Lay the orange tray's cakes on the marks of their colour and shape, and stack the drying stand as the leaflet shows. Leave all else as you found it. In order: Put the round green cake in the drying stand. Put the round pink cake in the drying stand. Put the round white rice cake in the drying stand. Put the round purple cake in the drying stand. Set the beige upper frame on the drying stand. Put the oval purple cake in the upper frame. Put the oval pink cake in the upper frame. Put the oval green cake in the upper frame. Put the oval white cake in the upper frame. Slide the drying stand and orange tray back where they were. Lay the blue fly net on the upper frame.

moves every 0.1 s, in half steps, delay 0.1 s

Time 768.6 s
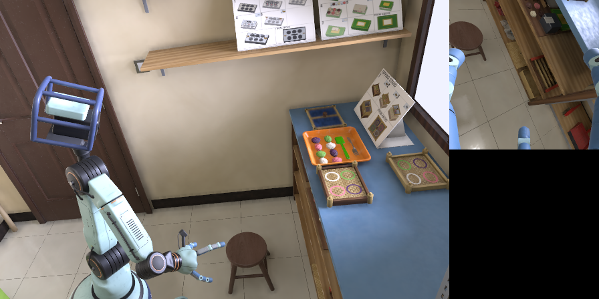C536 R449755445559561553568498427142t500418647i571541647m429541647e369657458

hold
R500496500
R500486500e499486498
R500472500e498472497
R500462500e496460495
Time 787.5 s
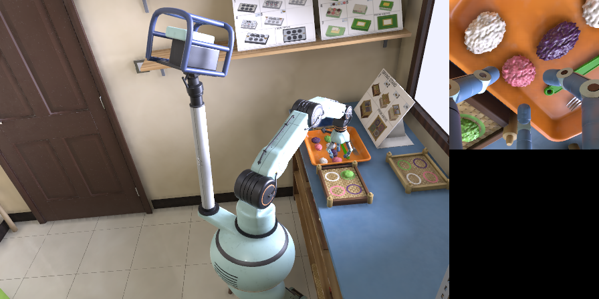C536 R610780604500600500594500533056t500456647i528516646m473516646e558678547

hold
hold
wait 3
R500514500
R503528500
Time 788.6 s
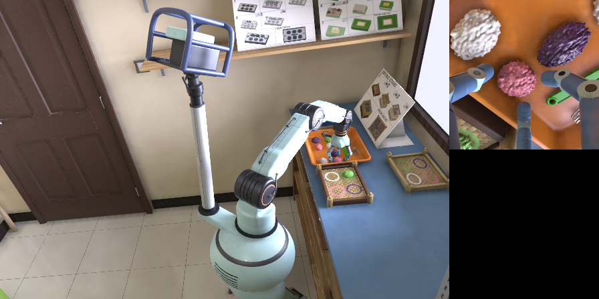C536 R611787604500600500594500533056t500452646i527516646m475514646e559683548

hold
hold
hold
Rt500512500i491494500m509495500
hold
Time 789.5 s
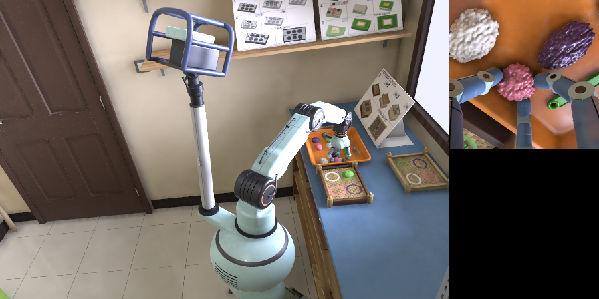C536 R611788604500600500594500533037t500464647i519511647m482511647e559684548

Rt500503498i495497498m504497498
Rt500504498i492495497m507495497
Rt500504498i492494497m508495497
Rm507495498
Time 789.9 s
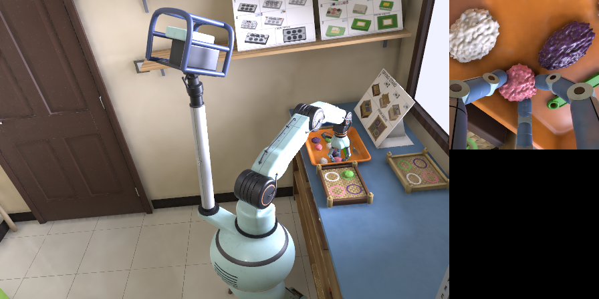C536 R611788604500600500594500533033t500468647i518511647m482511647e559684548

hold
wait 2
R500482500
R499460498
R497438490
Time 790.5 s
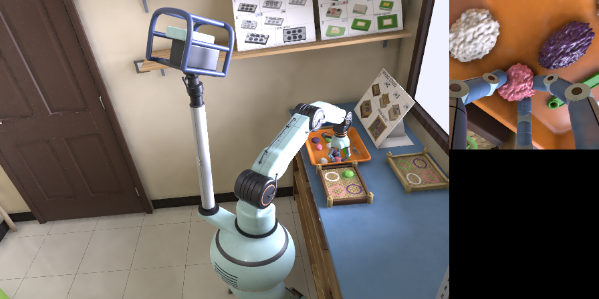C536 R611787604500600500594500533030t500468647i516510647m484510647e559683548

R495426476
R488434447500496500500
R479454416498492501500
R473476398498490501500
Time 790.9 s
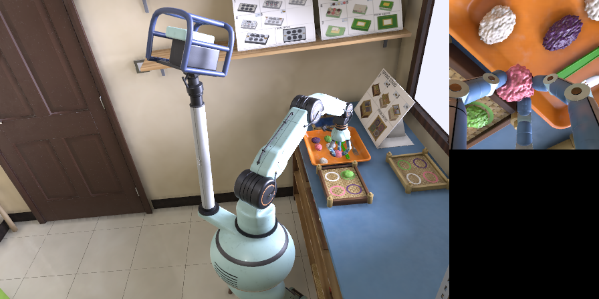C536 R609773599501600500594499534029t500469647i515510647m484509647e556669543

R471492392498490501500
R473500390498490501500
R473500390498490501500
R471500392498490501500
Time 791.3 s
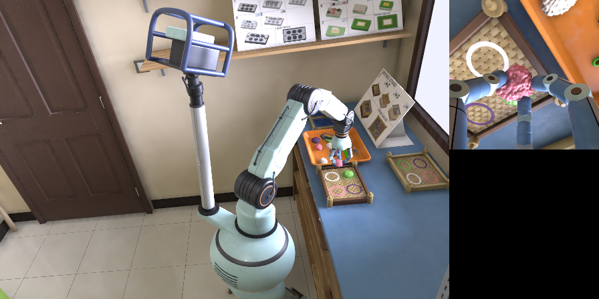C536 R603770576500600500591500541029t500469647i515509647m484509647e553652531

R474502395498490501500
R475506404498492501500
R479510416498494501500
R486520441498496501500
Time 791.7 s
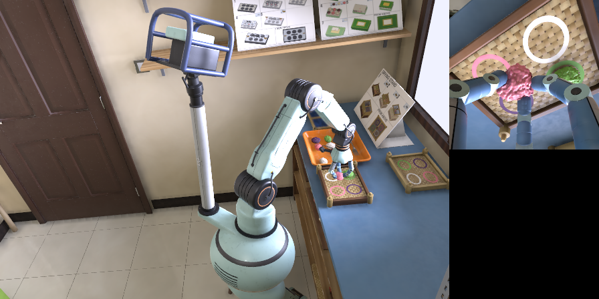C536 R597771553500600501588500547028t500469647i515509647m485509647e550643520

R490526467
R495520486
hold
hold
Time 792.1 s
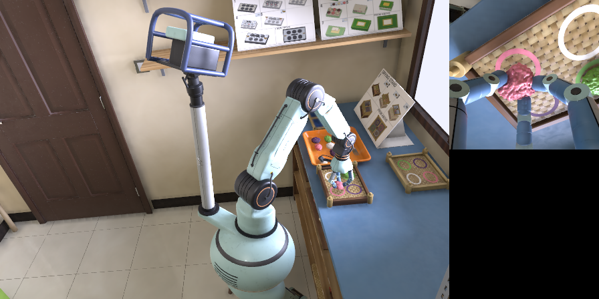C536 R595775544499600500587500549028t500469647i515509647m485509647e551642518

hold
R500512500
R500526500
R500528500499500498500
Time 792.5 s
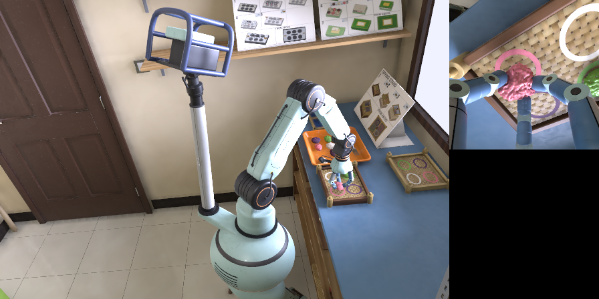C536 R595777544499600500587501549028t500469647i515509647m485509647e551643518

R500524500
R499520498
R500514500
R500508500
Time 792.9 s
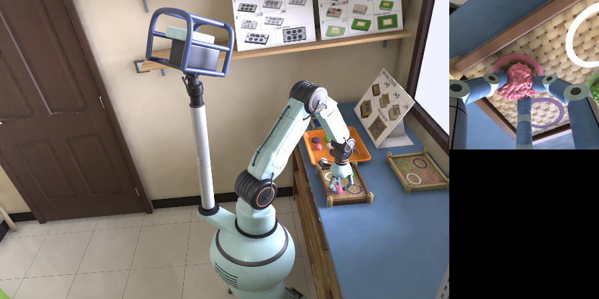C536 R595782544500600499587500549028t500469647i515509647m485509647e554646520

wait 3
Rt500502499i501500499m499501499
Rt500497499i511506500m489506500
Rt500493499i517510500m483510500
Rt500493500i518510500m483509500
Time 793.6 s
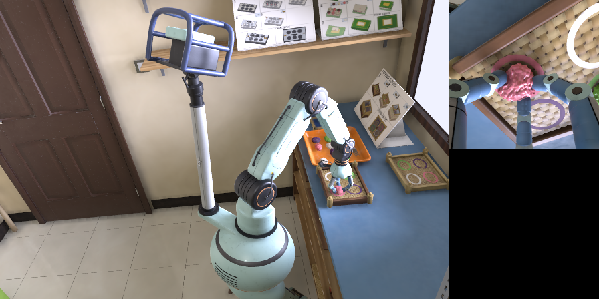C536 R595782544500600499587500549031t500469647i516510646m483510646e554646520

Ri511506500m490506500
hold
hold
hold
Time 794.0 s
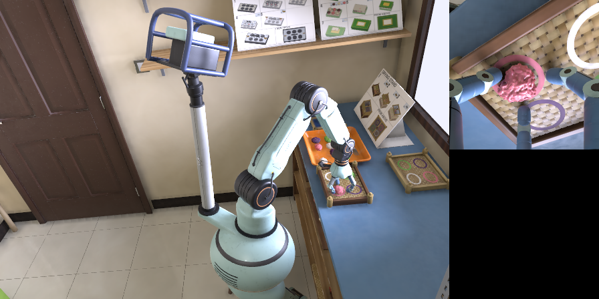C536 R595782544500600499587500549060t500462647i533519646m468519647e554646520

hold
R500498500
R500496500
R500492500
R501472504
R502450513
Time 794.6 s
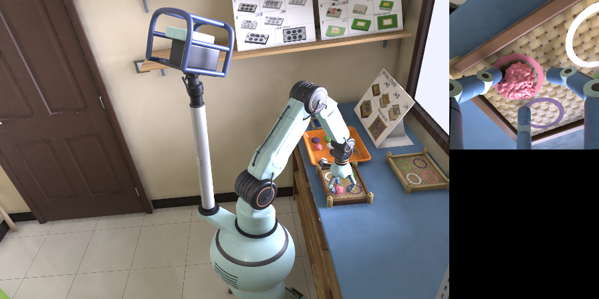C536 R595781544500600499587500549060t500462647i533519646m468519647e554646520

R508444541506500501500
R516448571510500500500
R521468594513500500500
R522488606516498501500
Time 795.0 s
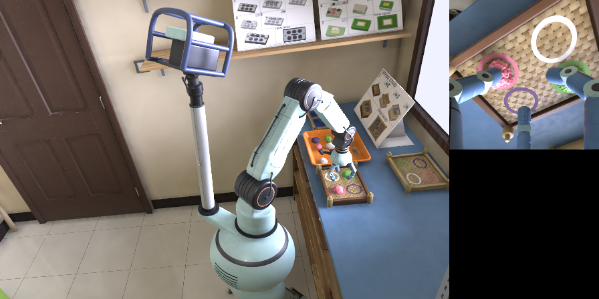C536 R597769555501600504587497549060t500462647i533519646m468519647e549642519

R524498609516498501500
R524500609517500500500
R523502608517500500500
R522504606517500500500
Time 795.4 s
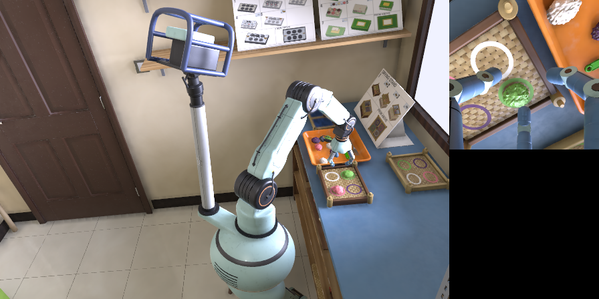C536 R602769579500599515587493549060t500462647i533519646m468519647e552648527

R522514599514500499500
R520524590512500499500
R515528566507500500500
R508526541
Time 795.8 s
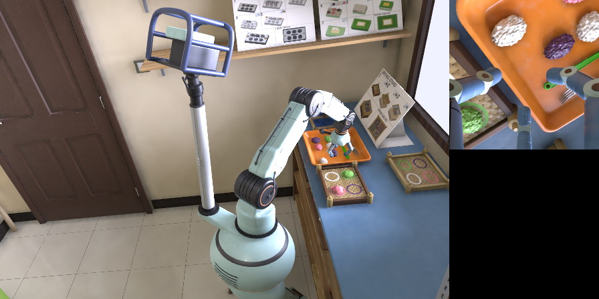C536 R607772599500597523587489548060t500462647i533519646m468519647e555659535

R506516521
R502506506
hold
hold
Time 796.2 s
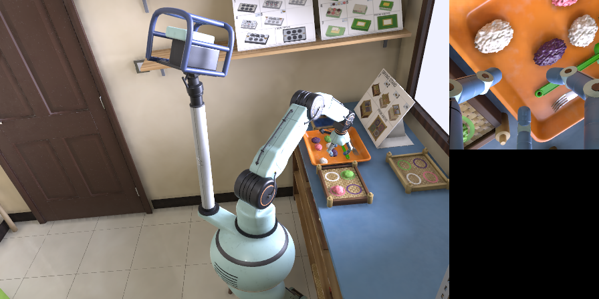C536 R608775603500597524587488548060t500462647i533519646m468519647e557664539

R500518500
R501532502
R501538502
R500536500
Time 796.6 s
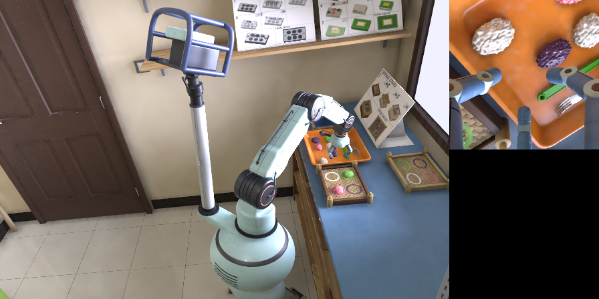C536 R608779603500597524587488548060t500462647i533519646m468519647e557666539

R500530497
R500520497
R500510493
R499506486
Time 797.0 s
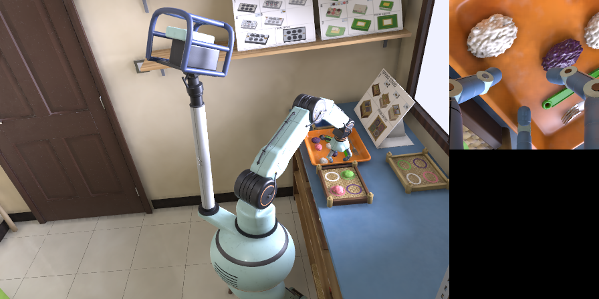C536 R608785603500597524587488548060t500462647i533519646m468519647e559669541

R500500483
R500500480
R500500480m498499500
R502502479
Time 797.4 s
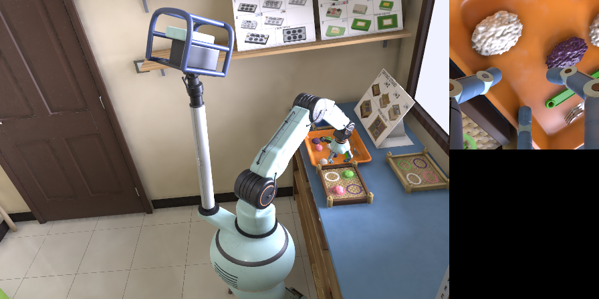C536 R608785599500597524587488548060t500462647i533519646m469520647e559668539

R500502477
R501502474m497499500
R499502468
R500502463m497498500
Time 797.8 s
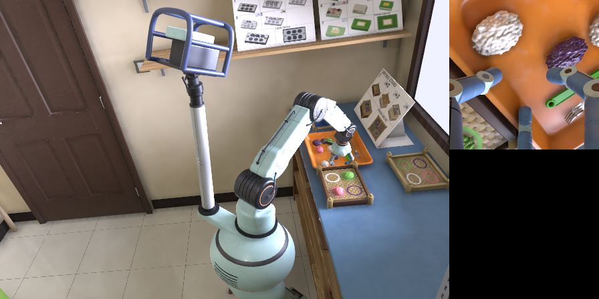C536 R608785594500597524587488548059t500462647i533519646m469520646e559666537

R500502460m497498500
R499502456m497498500
R500502453m497498500
R500502453
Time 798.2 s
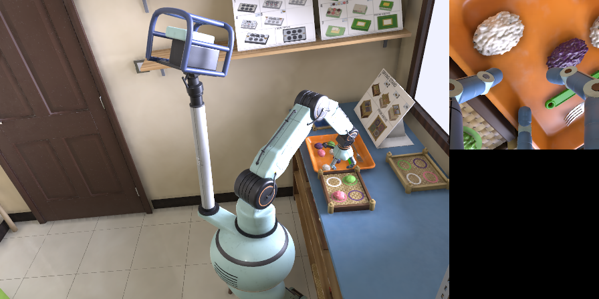C536 R608785586500597524587488548059t500463646i533519646m468520646e560662533

R499502456m497497500
R500502457
R500502463
R499502468t500498500m497498501
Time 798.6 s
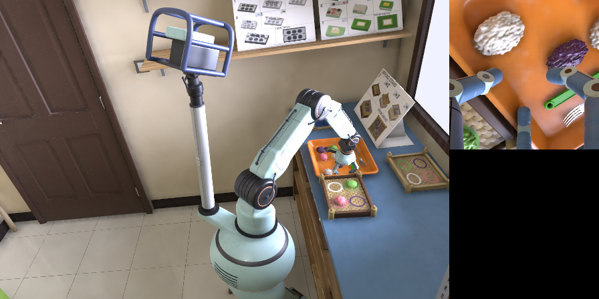C536 R608785577500597524587488548059t500463646i533519646m467519646e560659529

R499502476
R500502480
hold
Rt500498501
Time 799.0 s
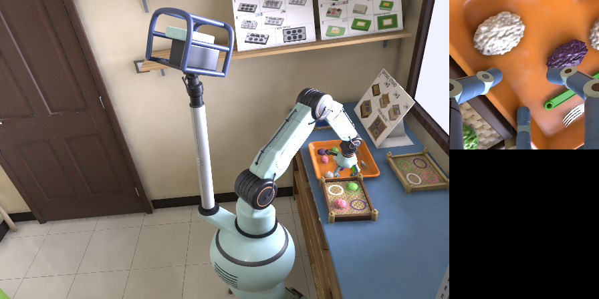C536 R608785572501597524587488548060t500462646i533519646m466518647e561657527

R499504498m498499500
Rt500498501
R499500498t500499500i499500500m501499500
R500482503t500505499i493496499m508496498
R500460513t500510497i488493497m514493496
R502448536496508501500t500513497i485491496m516492495
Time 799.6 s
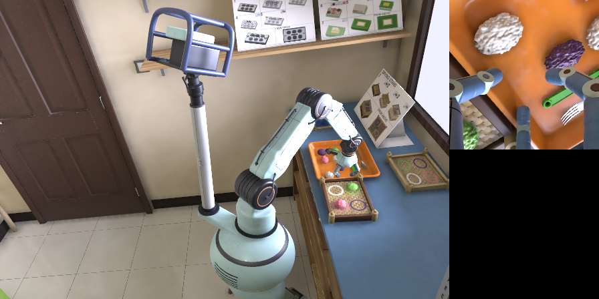C536 R608782573500597524587488548054t500464646i530517646m470516646e560656526

R502452559488516501500t500497501i503502501m496503501
R502470559487518502500t500493502
R502488533i510506503
hold
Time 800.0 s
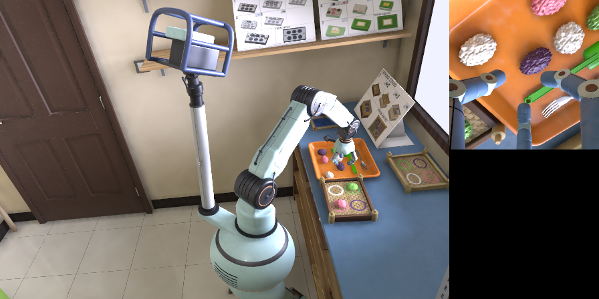C536 R608774583501599517591492540050t500466646i528516646m472516646e556655530

hold
hold
hold
R500506520496506501500
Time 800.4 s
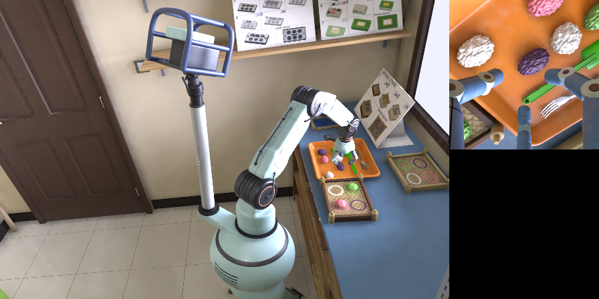C536 R608774583501598517592492540056t500464646i531518647m469518646e556655531

R503510540491514502500
R503516560488520501500
R502518573487522502500
R504520575485524504500
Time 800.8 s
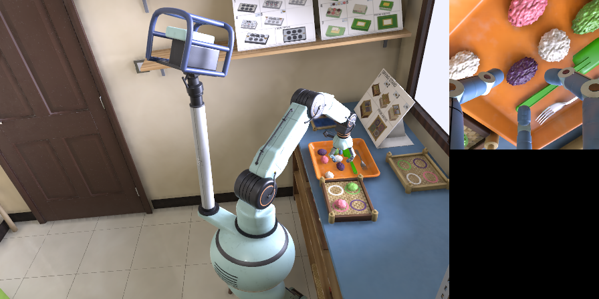C536 R609776592501599510595496530056t500464646i531518647m469518646e557661536

R503518568487522502500
R502514553491518502500
R500510537493512500500
R500506520496506501500
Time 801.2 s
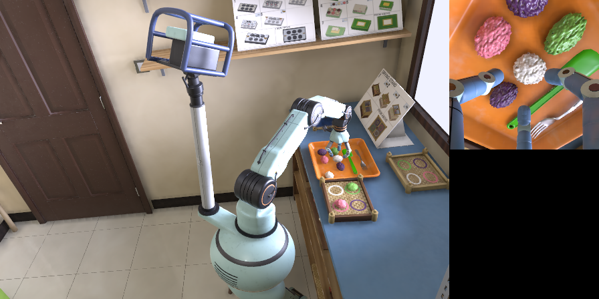C536 R610779605500600501599500515056t500464646i531518647m469518646e557676546

R500502507500502500500
hold
hold
R502516499
